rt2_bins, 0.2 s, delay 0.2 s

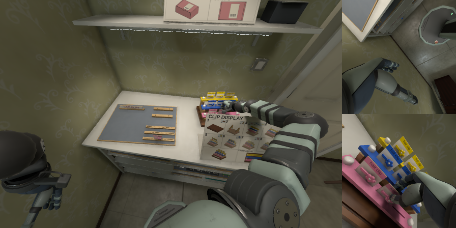R 492 -639 121, 16 -9 -98, 89 -41 19, 14, tips 13 26 104, 20 52 106, 5 53 105, -8 34 55. L 266 248 337, -71 44 -55, -62 0 79, 81, tips 13 10 103, 18 -89 104, 3 -90 105, -11 -90 102. Base. Head -26 47. Camera 126 -37 717, 61 -29 -73, -43 -90 0

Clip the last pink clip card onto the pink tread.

0 129 128 128 126 125 128 209 128 128 128 128 128 128 128 128 128 128 128 128 128 128 128 128 128 128 0 128 128 128 128 128 128 128 128 128 128 128 128 128 128 128 128 128
